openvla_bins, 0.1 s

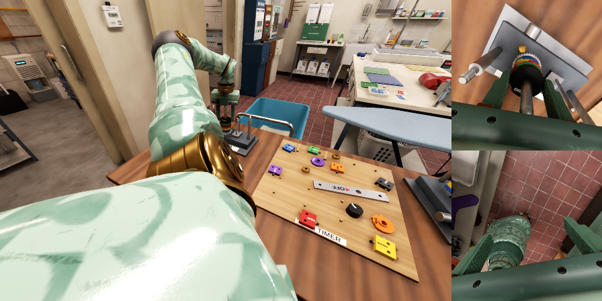R 389 437 -66, 0 78 62, 12 62 -78, 110. L -1 -147 762, 0 78 62, 98 13 -16, 51. Base. Head 83 38. Camera 476, 0 -78 -62

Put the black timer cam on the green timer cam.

128 128 128 128 128 128 255 128 128 128 128 128 128 147 128 128 128 128 128
